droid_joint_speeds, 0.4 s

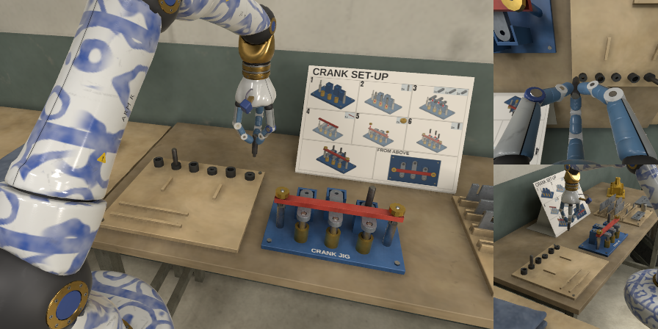R joints 11 36 -3 76 2 68 -74, 589 -118 153, 0 0 -100, 50 87 0, 8, tips 0 -12 146, 10 6 145, -11 6 145. Torso joints 513. Base. Camera -106 -269 537, 81 20 -54, 24 -97 0

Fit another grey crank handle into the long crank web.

[0.46, 0.00, -0.04, 0.01, 0.03, -0.01, -0.48, 1.00, 0.000, 0.000, 0.000, 0.000, 0.000, 0.000, 0.000, 0.000, 0.000, 0.000, 0.000, 0.000, 0.000]
